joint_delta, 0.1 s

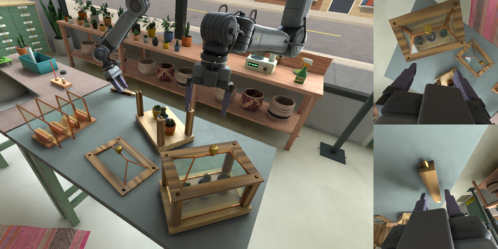R joints 1 21 63 27 -51 -73 54, 146 -478 36, -13 52 -85, -97 -24 0, 44. L joints -2 8 -22 110 3 -98 40, 421 159 296, 15 6 -99, 35 -94 0, 94. Torso joints 772. Base. Camera 874 334 607, -70 -36 -61, -51 86 8

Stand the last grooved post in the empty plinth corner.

R515520482442564530442460 B500500500
